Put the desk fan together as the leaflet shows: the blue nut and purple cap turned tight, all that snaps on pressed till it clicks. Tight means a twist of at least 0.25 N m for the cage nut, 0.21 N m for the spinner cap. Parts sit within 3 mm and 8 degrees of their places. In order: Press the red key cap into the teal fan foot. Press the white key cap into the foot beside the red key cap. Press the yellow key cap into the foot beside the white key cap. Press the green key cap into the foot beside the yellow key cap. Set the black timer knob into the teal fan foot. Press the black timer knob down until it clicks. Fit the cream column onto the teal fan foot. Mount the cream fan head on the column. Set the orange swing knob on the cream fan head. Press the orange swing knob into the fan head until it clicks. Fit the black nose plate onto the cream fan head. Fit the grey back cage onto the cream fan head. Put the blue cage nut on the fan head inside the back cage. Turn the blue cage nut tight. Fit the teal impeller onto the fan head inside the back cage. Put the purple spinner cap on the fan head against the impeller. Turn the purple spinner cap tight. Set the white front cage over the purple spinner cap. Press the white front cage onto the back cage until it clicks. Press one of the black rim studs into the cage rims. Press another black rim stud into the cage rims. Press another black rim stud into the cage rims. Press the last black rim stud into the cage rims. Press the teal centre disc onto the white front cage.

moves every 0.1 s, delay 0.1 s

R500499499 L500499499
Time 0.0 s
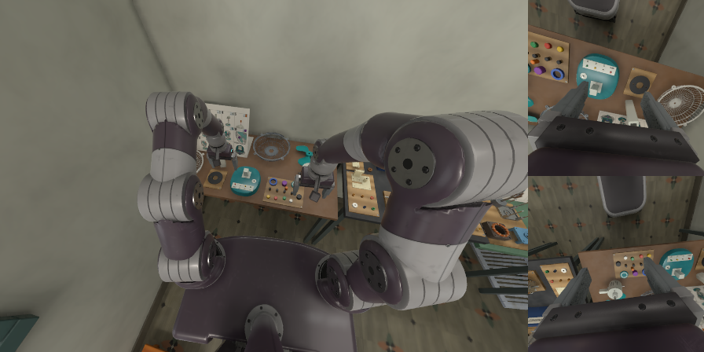C557 R542644322500600499401501513094e548535276 L455666372500600500401500513094e456558324

L493501499501497500500
L482505500503493500500
L468509501505488500500
L456513501507483501500
L448514502508481501500
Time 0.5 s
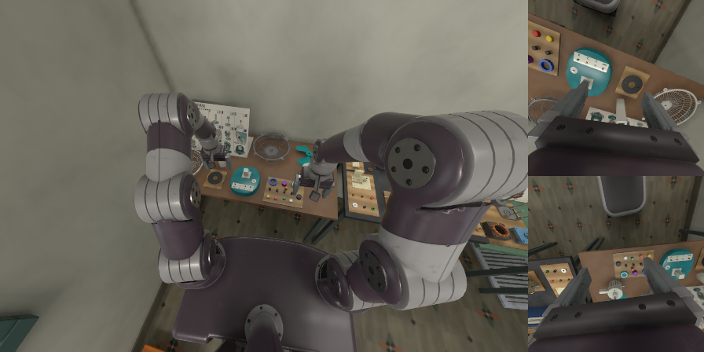C557 R542644322500600499401500513094e548535276 L446669372500600505400499500094e452559324

L446515502509480501500
L450513502508482502500
L457511501507485502500
L469508500505489502500
L479505500503493502500
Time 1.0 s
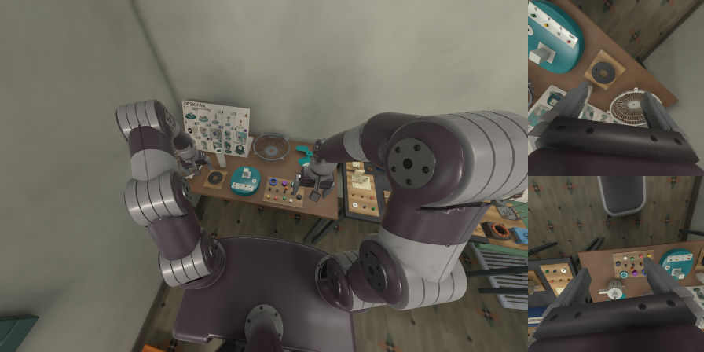C557 R542644322500600499401501513094e548535276 L421677374495598517405500470094e439564324

L489501500502496501500
L496500500
L500499499
hold
hold
hold
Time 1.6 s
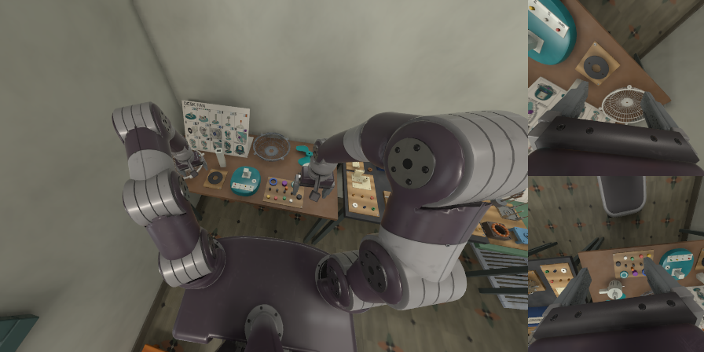C557 R542644322500600499401501513094e548535277 L417678374493598519406500465094e435565324

hold
L501498498
hold
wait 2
B505501505
B517504516
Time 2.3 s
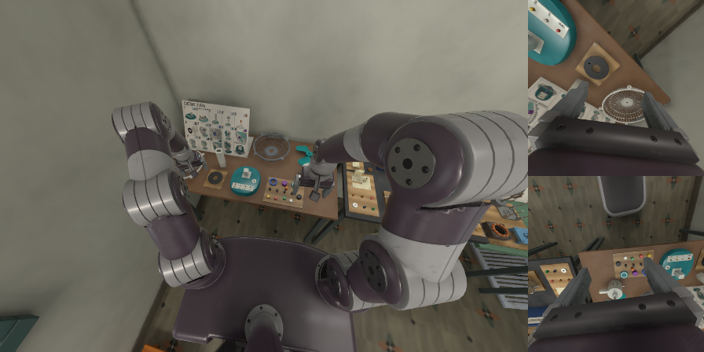C557 R542644322500600499401501513094e548535277 L417677374493598519406500465094e435565324

B531507529
B540510537
B540510537
B530507527
B514503513
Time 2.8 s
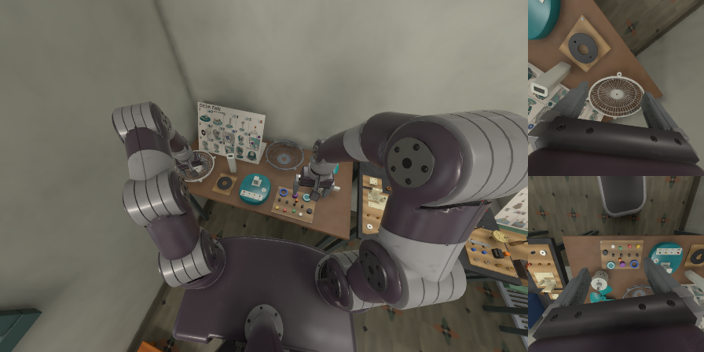C557 R542644322500600498401501513094e548535272 L417678373493598519406500465094e436565321

R502497490
hold
hold
hold
hold
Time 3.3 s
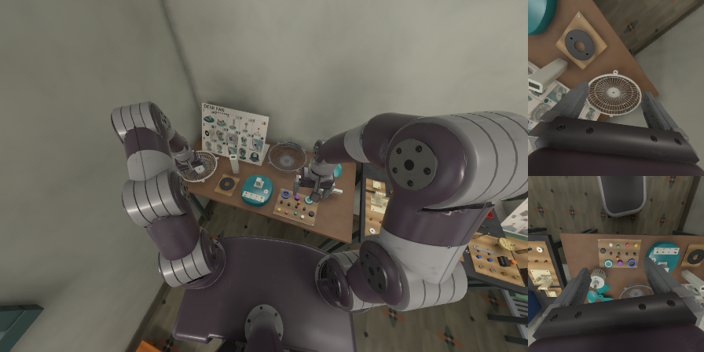C556 R542644323500600499401500513094e548535278 L417677375493598520406500465094e435565326

hold
L501498498
hold
hold
hold
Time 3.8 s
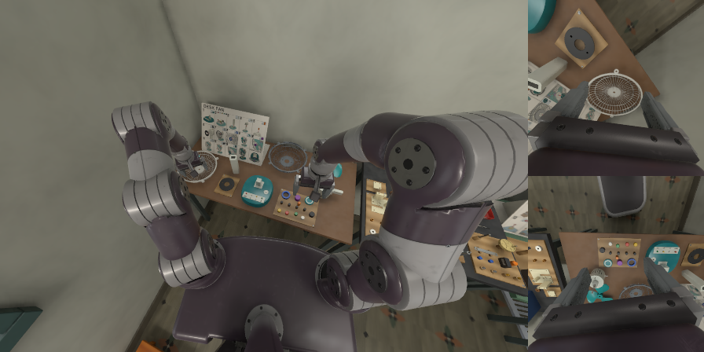C557 R542644322500600499401501513094e548535277 L417677374493598519406500465094e435565324

R499512503499505501460
R496527506499512502460
R494543508498518504460
R493553511497523505476
R493560512497526505500
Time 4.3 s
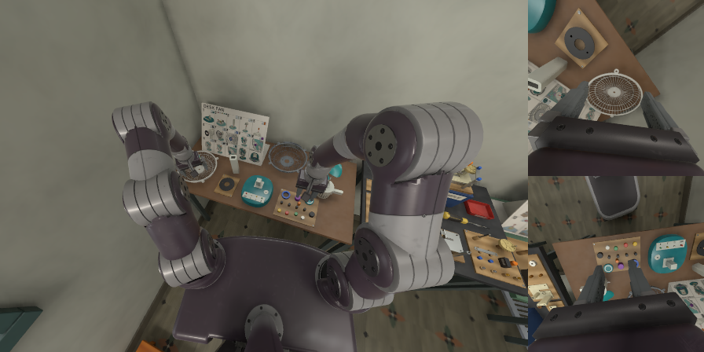C557 R540657325496600496405498531030e547540287 L417677374493598519406500465094e436565324

R493562513497527504500
R493562512497527504500
R492562511497528503500
R492562509497528502500
R493560507497526502500
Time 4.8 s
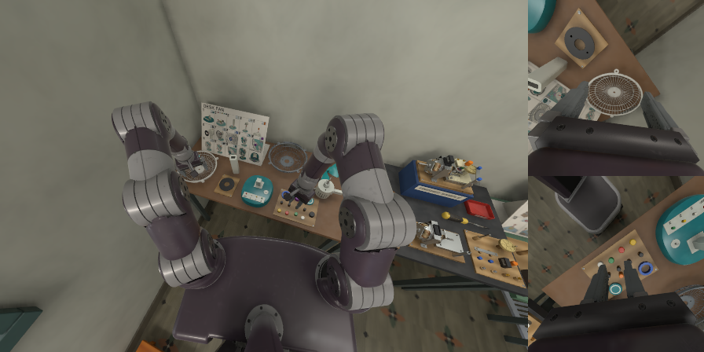C557 R536689332488599493431497572030e545564313 L417677374493598519406500465094e435565324

R494553505498523501500
R494545504498518500500
R495532502499511500500
R497520501500505501500
R499509500501502501500
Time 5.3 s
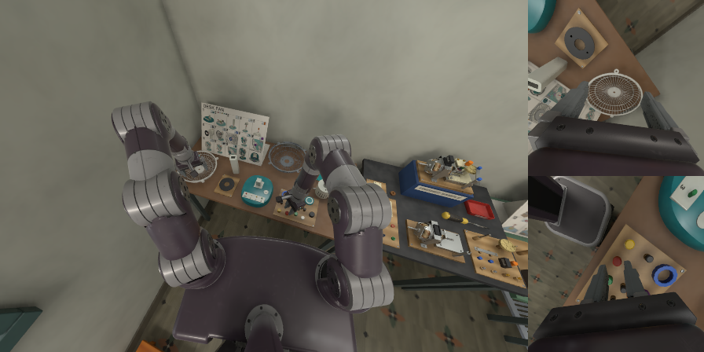C557 R532713334485598492457501590030e543588323 L417678373493598519406500465094e436565323

hold
hold
hold
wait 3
R501499498
hold
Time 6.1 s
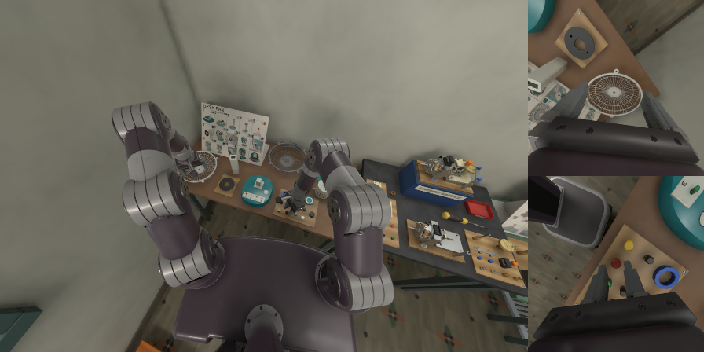C557 R532714334484598493458500591030e543590323 L417677374493598519406500465094e435565324

hold
hold
R499506498
R498513498499500500500
R498514498
R499511498
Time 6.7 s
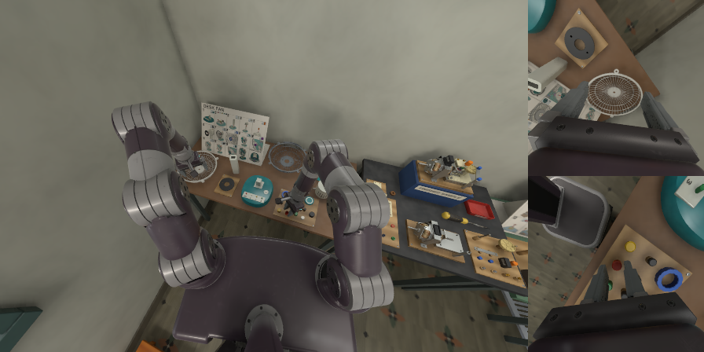C557 R532717334484598492458501591030e543593324 L417677374493598519406500465094e435565324

R500506498
hold
hold
R500499499500500500470
hold
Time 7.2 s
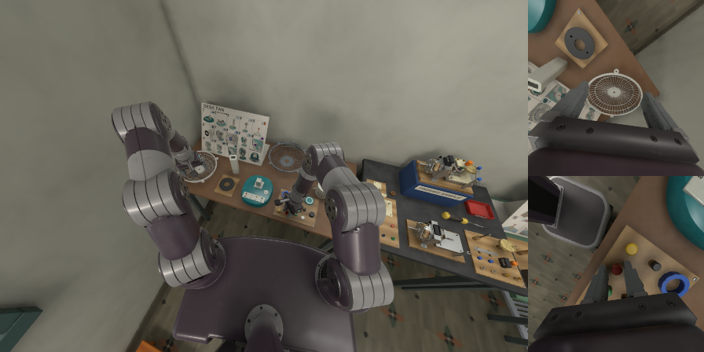C557 R531720334484598492458501591030e542596324 L417677374493598519406500465094e435565324

hold
hold
R501497499
R500487499
R497476501
R486467507498500500500
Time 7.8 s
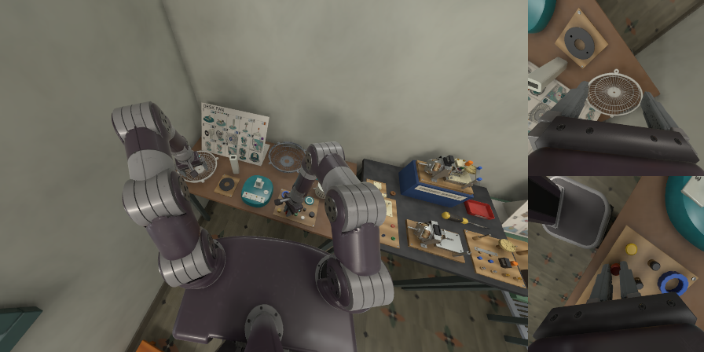C557 R531718334484598492458501591018e542594324 L417677374493598519406500465094e435565323

R473464514496500500500
R462468519496502499500
R455476522498505498500
R451485523500509498500
R449492523501512499500
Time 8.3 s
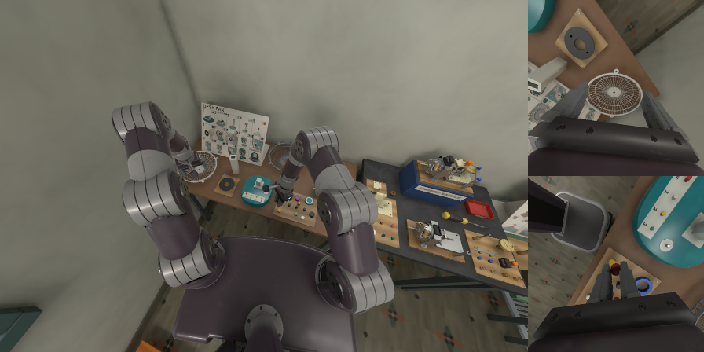C557 R516703342486598488461506592018e531582324 L417678374493598519406500465094e436565323

R447497523502515500500
R447499522503518501500
R447501522503519502500
R450503520503519503500
R461509516503517503500
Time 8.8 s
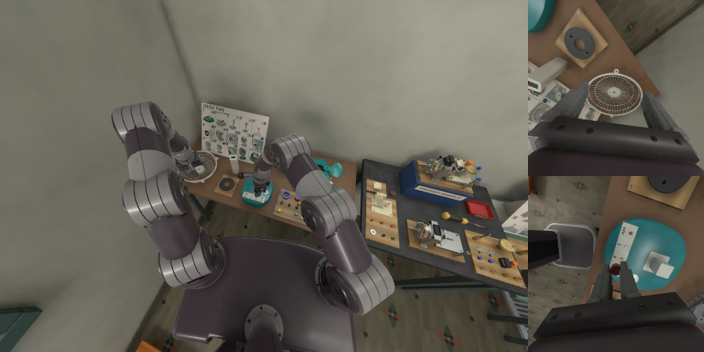C557 R490701354486599495488504599018e516588322 L417677374493598519406500465094e436565323

R474515511503513503500
R487516505502508502500
R496513501
R500508500
hold
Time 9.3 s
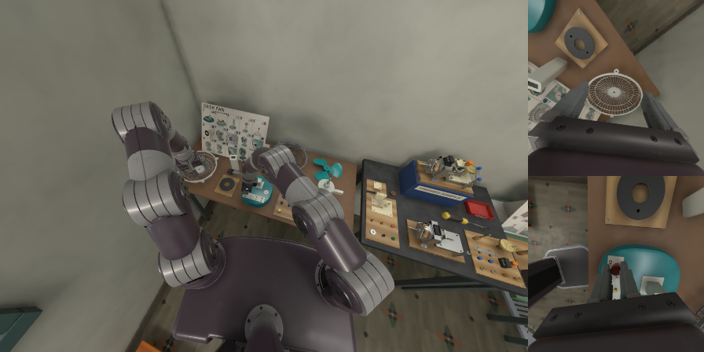C557 R477708359483599501507501600018e510597321 L417677374493598519406500465094e436565323

hold
hold
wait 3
R502503499
R503508500
R502509500
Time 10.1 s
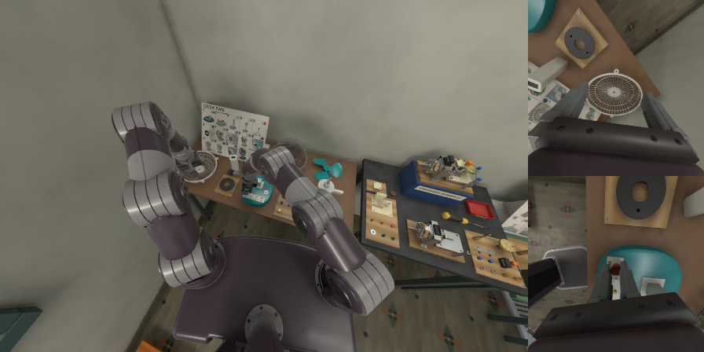C557 R477709360483598501507500600018e510599321 L417677374493598519406500465094e436565323

R501506500500500501500
hold
R501500499
hold
hold
R501503499
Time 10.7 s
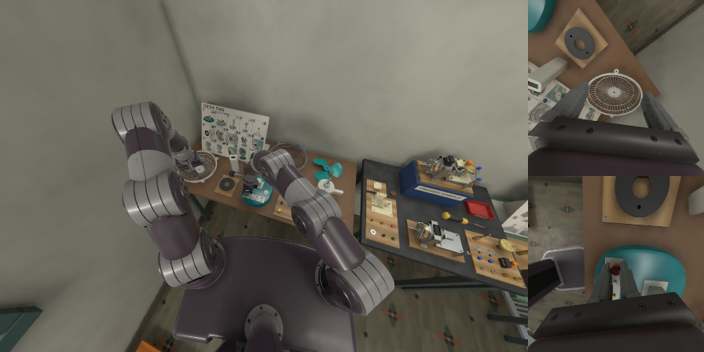C557 R478712360482598501507501600018e511602322 L417677374493598519406500465094e436565323

R501506499
R501508499
R500508498
R500509499
R500511499
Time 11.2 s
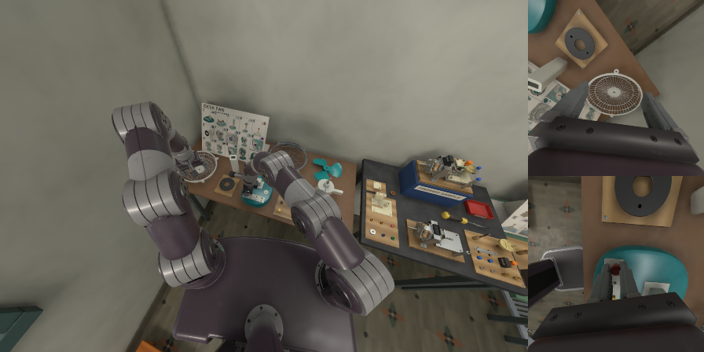C557 R477714361482598501507500600018e510604323 L417677374493598519406500465094e435565324

hold
hold
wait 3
R501506498
R501502498
R501499498
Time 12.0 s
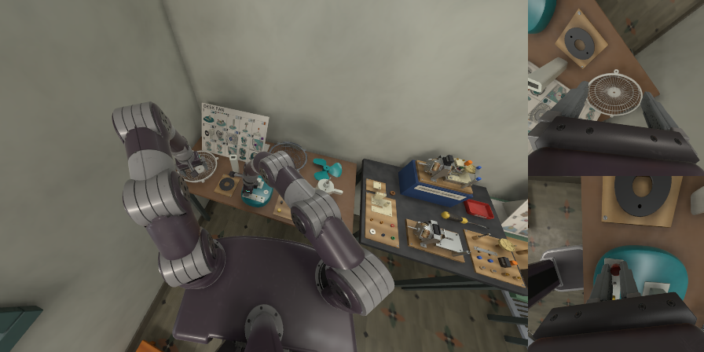C557 R477714361482598501507500600018e510604323 L417677374493598519406500465094e436565324

R501497498
hold
hold
hold
hold
R501496499500500500512
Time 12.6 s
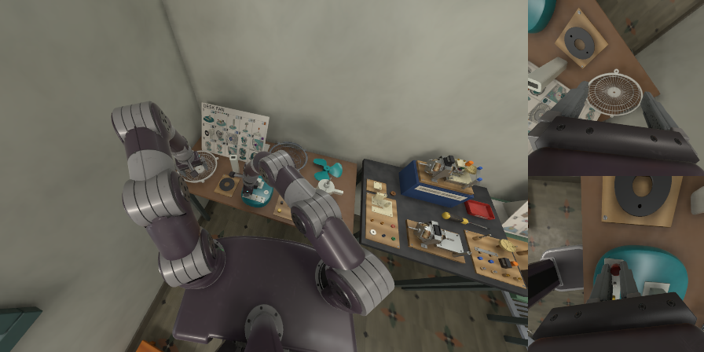C557 R478714360482598501507500600018e510603322 L417677373493598519406500465094e436565323

hold
hold
hold
R501500499
Re501505498 Le500501502
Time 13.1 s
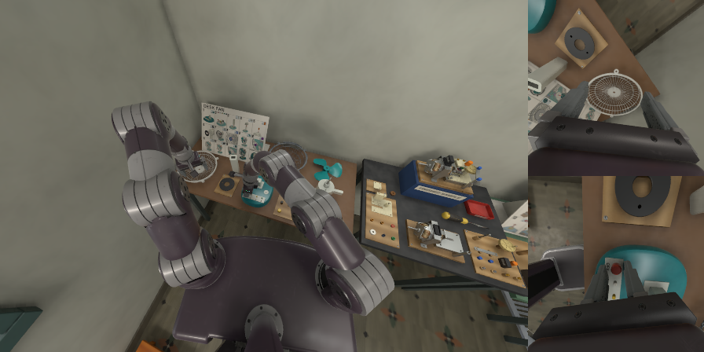C557 R478713360482598501507500600030e510603322 L417677374493598519406500465094e436565324

hold
hold
hold
hold
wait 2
R503491498501500500500
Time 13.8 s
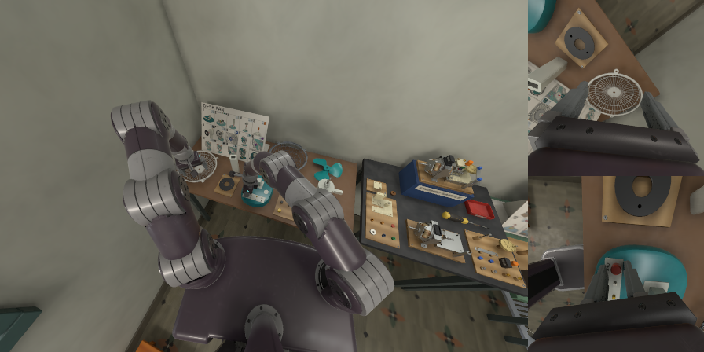C557 R478713360482598501507501600030e511603321 L417677374493598519406500465094e436564324

R507479498502501499500
R512473498509504499500
R518475498516507500500
R524478494521508503500
R528480492522508507500
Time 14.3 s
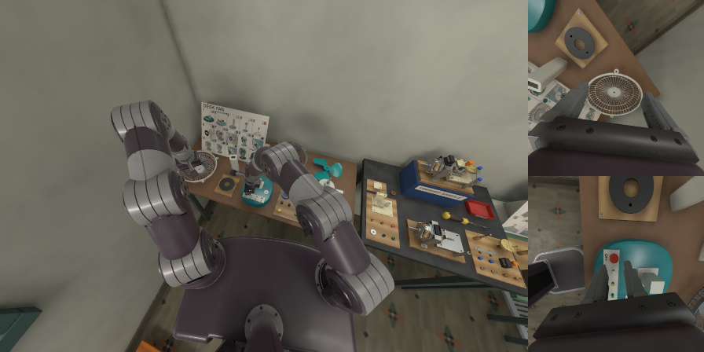C557 R482704360483598514512488599030e512590318 L417677373493598519406500465094e436564324

R535484489523508509500e544507441 Le500501502
R544487484524508512500e546507446
R553492477526508514500e540505460
R554497474524507512500e527506486 Le500501500
R555503476514508506500e518503506 Le500504499
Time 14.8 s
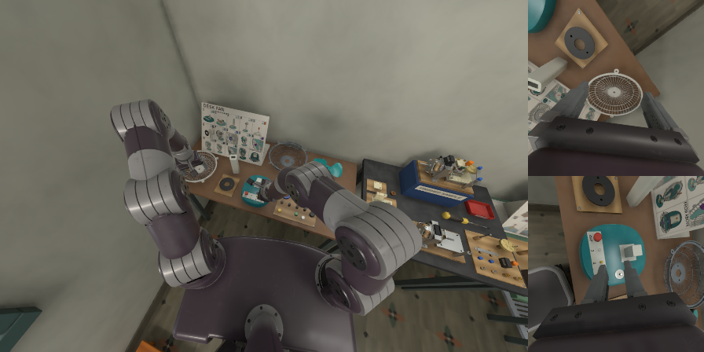C557 R499697355473580553530455584030e528588298 L417677374493598519406500465094e436564324

R556508474500509500500e520497511 Le501502498
R556509473488510497500
R557510470480511495500
R555510470477512496500
R552510470475512497500
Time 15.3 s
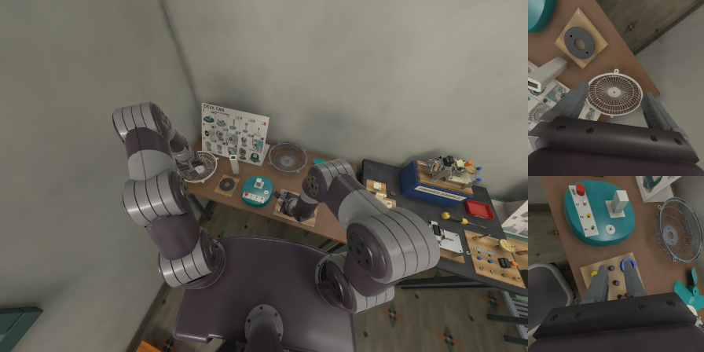C557 R526700342480581555543457579030e540585301 L417678374493598519406500465094e436565324

R547513472475511498500
R543516473476510500500
R535520477478507501500
R527523482482503501500
R517523488488500500500e517518530 Le500500499
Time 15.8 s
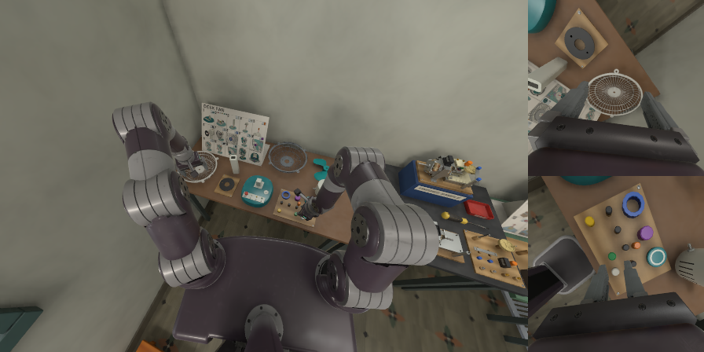C557 R548707330486597521557490581030e556582310 L417678374493598519406500465094e435565324

R507519493494500500500
R501511497
R500504498
R500500498
hold
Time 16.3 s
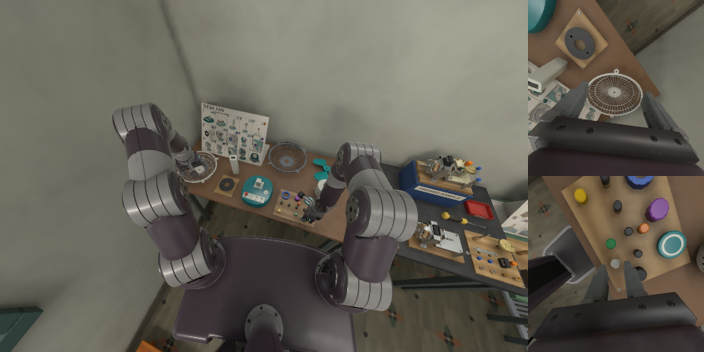C557 R552715326485598510558500582030e560589318 L417678374493598519406500465094e435566323

hold
R499507500499500500500
R497514500499499500500e497514511 Le500500499
R497515501
R499511500
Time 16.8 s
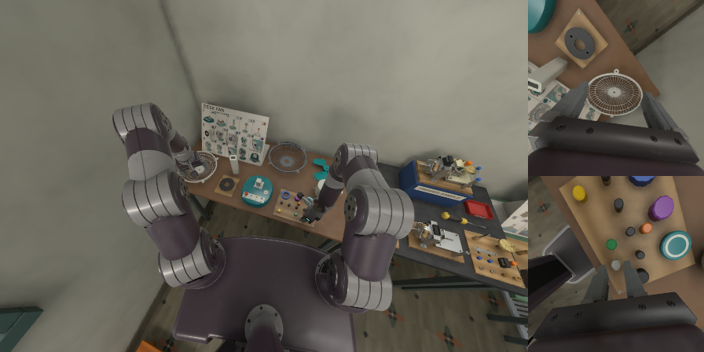C557 R551718327486599509557501582030e560592320 L417678374493598519406500465094e435566324

R500506500500500500500
hold
R500499499
hold
R500499499500500500470
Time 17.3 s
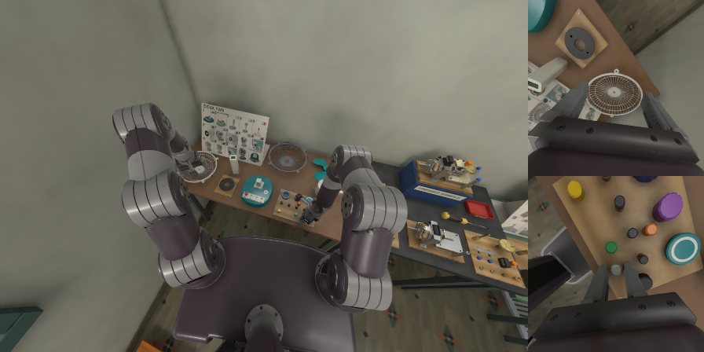C557 R551721327486599509557501582030e559595321 L417678374493598519406500465094e435566323

hold
hold
hold
R501497499
R500486500501500500500
R496474502503500499500
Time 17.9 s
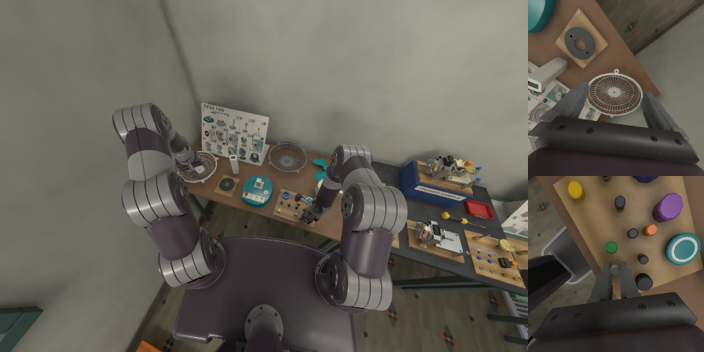C557 R551721327486599509557501582018e559595321 L417678374493598519406500465094e435566323

R484464510511500499500
R471460517520500499500
R460464523525499501500
R453471527527498504500
R448479530526497507500
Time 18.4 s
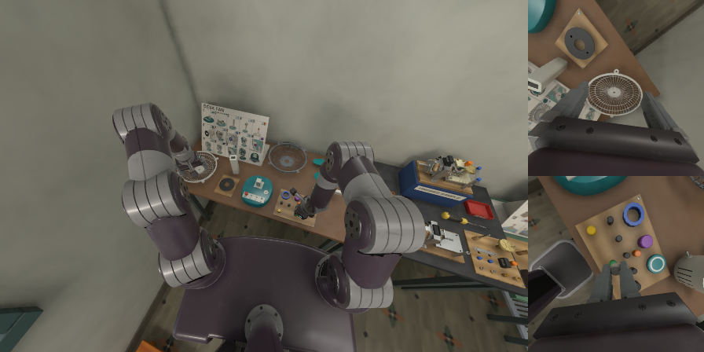C557 R540704334487594532557480580018e548581312 L417678374493598519406500465094e436566324

R445483531525497509500
R444485530521496509500
R445486528514495507500
R447488525499495503500
R449492521484496498500
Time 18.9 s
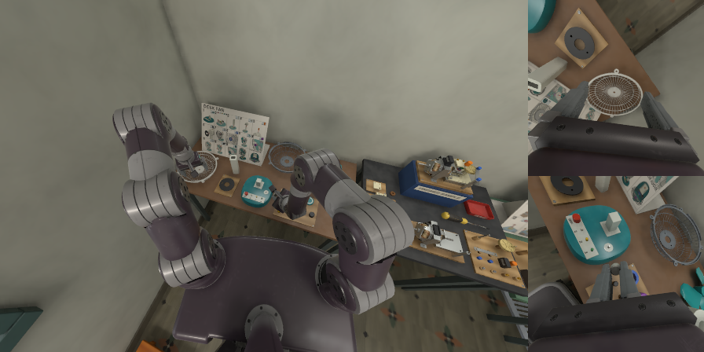C557 R513696350475573563556458571018e530585307 L417678374493598519406500465094e436566324

R453497518476497494500
R459502514474499491500
R466511507475502492500e476510517 Le500501499
R473519500477503494500e477521520 Le500501498
R481526494480504497500e483529517
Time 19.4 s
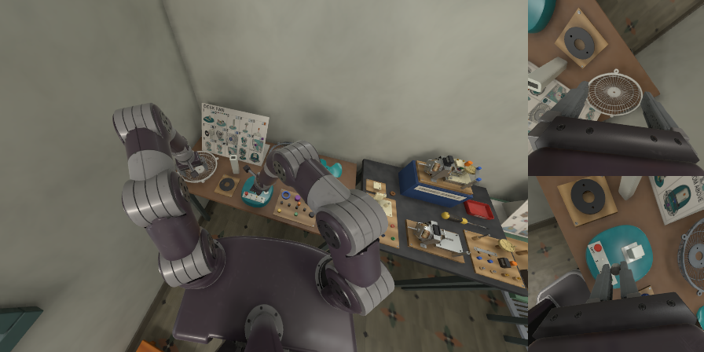C557 R490696359482593531552482584018e518582311 L417678374493598519406500465094e436566323

R488527493485504499500e490530514
R496523494491503500500
R500516496
R501509498
hold
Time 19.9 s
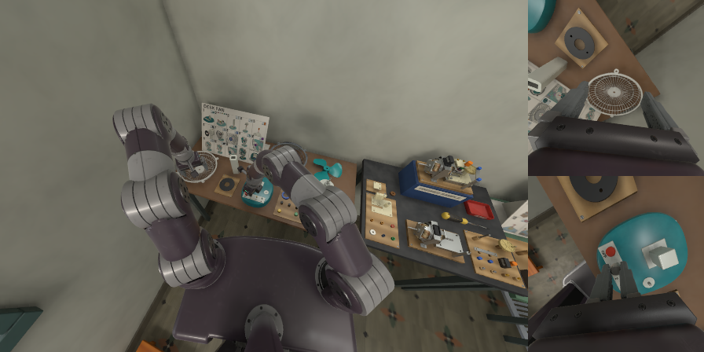C557 R484708357486599510556500583018e513594317 L417678373493598519406500465094e436566323

hold
hold
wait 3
R502503500499500501500
R503508500
R503509500
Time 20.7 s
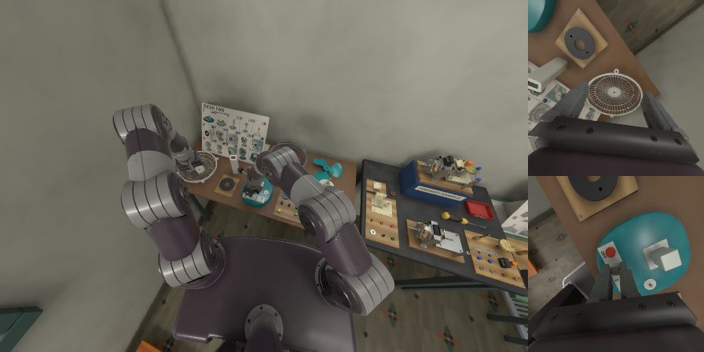C557 R484710357486599509556500583018e513596318 L417678374493598519406500465094e436566323

R501507500
hold
hold
R501499499
hold
hold
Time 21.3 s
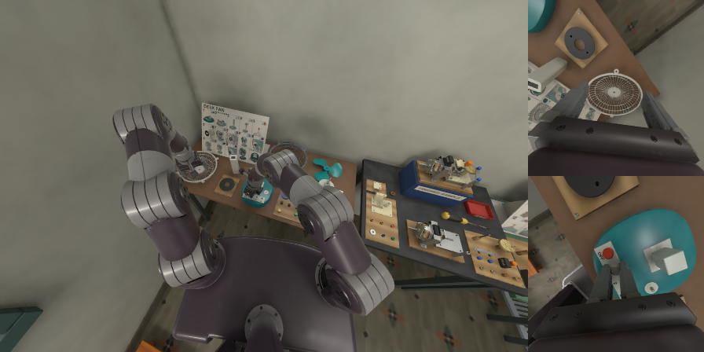C557 R485713358485598509556501583018e513599319 L417678374493598519406500465094e436566323

R501503499
R501506499
R500508499
R500508499
R500509500
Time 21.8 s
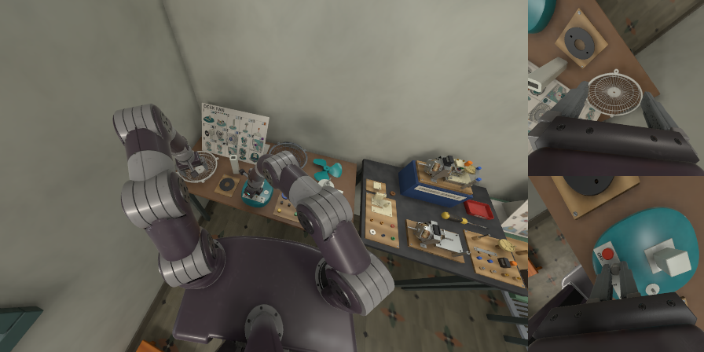C557 R485714358485598509556501583018e513600319 L417678374493598519406500465094e436566323

R500510500
R501511499
hold
hold
R501510499
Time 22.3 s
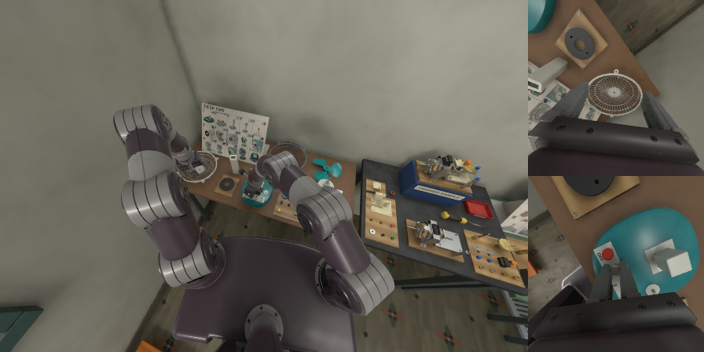C557 R484715359485598509556501583018e513601320 L417678374493598519406500465094e436566324

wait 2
R501505499
R501501499
R501499499
R501497499
R501496499
hold
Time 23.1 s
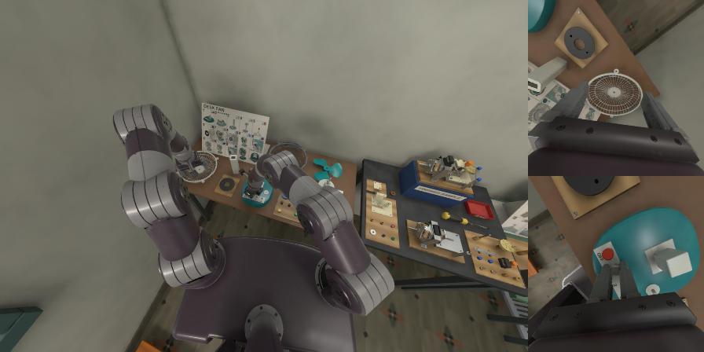C557 R485714358485598509556501583018e513600319 L417678374493598519406500465094e436566323

hold
R501496499500500500512
hold
hold
hold
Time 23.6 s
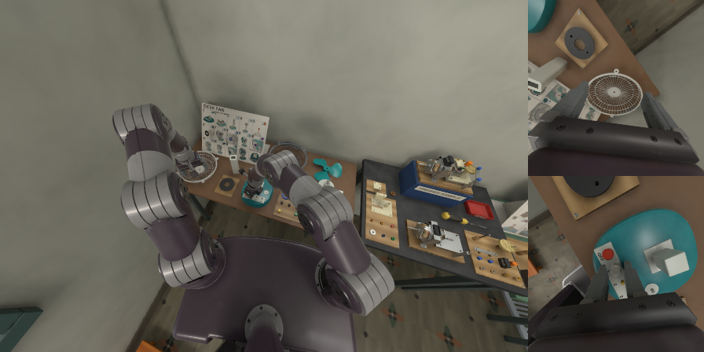C557 R485714358485598509556501583030e513600319 L417678374493598519406500465094e436566323

R502494498
R504483497
R515478492500500497500
R532483483498499494500
R546491475496499493500
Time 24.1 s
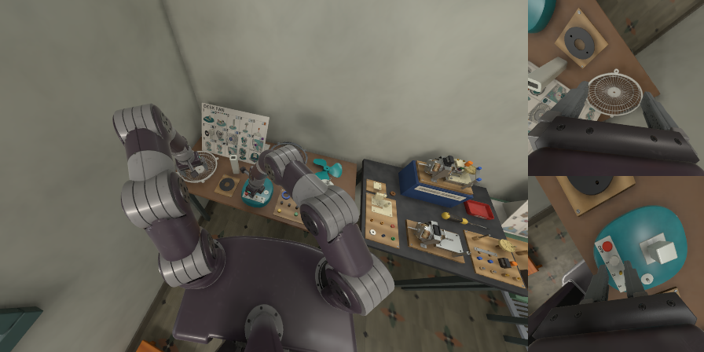C557 R489707356488599509556499583030e514594318 L417678374493598519406500465094e436566323

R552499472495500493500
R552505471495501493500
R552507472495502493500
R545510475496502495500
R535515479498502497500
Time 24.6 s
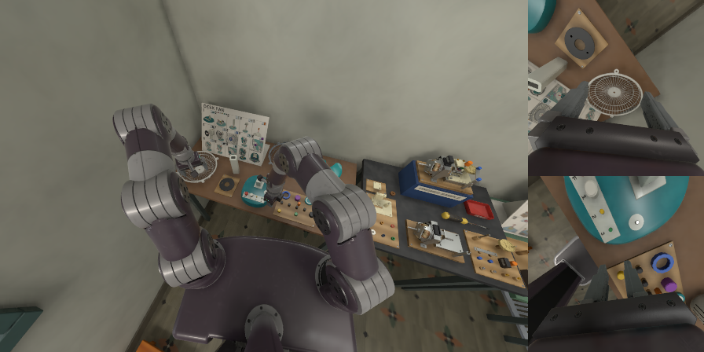C557 R514708342499600501557500582030e523586318 L417678374493598519406500465094e436566323

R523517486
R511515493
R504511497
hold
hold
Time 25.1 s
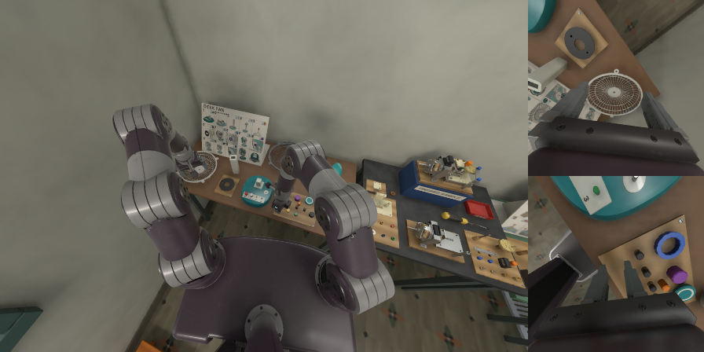C557 R522715337500600500557500582030e527591320 L417678374493598519406500465094e436566323

hold
hold
hold
R503490499500502500500
R509482499500504500500
R523484500500510500500
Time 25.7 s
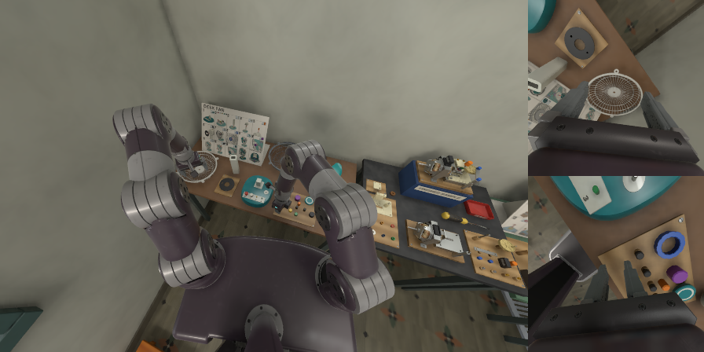C557 R522714337500600500558500581030e528590320 L417678374493598519406500465094e436566323

R535493499500515500500
R535503500500515500500
R526510500500512500500
R514513499500507500500
R505511499
